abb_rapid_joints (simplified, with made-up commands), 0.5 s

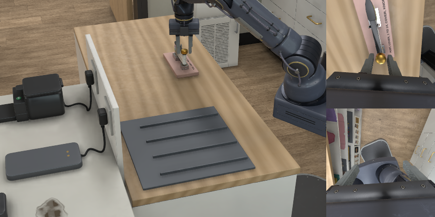R joints -30 -13 4 114 -16 90 53, 251 -169 281, 0 0 -100, -31 -95 0, 110. L joints 17 41 31 82 -42 71 -24, 537 224 96, 0 0 -100, -76 -65 0, 33. Torso joints 494. Base. Camera -666 1672 1000, 57 -63 -53, -75 -66 -2
T_ROB_R: MoveAbsJ [-30.3,-12.9,3.6,113.8,-15.6,90.4,53.0], v10, fine, tool0;
T_ROB_R: g_MoveTo 110.0;
T_ROB_L: MoveAbsJ [17.4,40.7,31.1,82.2,-42.3,70.8,-24.0], v10, fine, tool0;
T_ROB_L: g_MoveTo 32.6;
Set_torso [494.3];
Set_base [0.0,0.0,0.0];

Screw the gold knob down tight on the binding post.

T_ROB_R: MoveAbsJ [-30.3,-12.9,3.5,114.0,-15.6,90.2,53.0], v10, fine, tool0;
T_ROB_L: MoveAbsJ [10.1,38.5,18.9,82.2,-34.5,67.0,32.4], v100, fine, tool0;
Set_torso [495.5];
